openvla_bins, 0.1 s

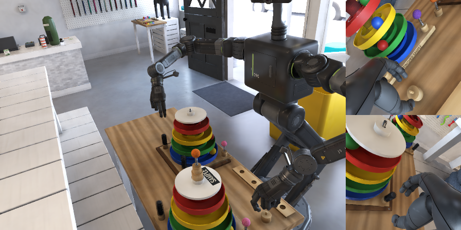R -50 -15 1379, 10 87 48, 3 48 -88, 49, tips 15 15 124, 23 79 125, 6 79 125, -10 41 66, -21 39 60. L 336 326 955, 10 87 48, 99 -13 2, 47, tips 15 -16 125, 24 -78 126, 6 -78 125, -10 -40 66, -21 -39 60. Base. Camera 845, -10 -87 -48

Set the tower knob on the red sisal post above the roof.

128 128 128 128 128 128 131 128 128 128 128 128 128 128 128 128 128 128 128 128 128 128 128 129 128 128 128 128 125 128 128 128 128 128 128 128 128 128 128 128 128 128 128 128 128 128 128
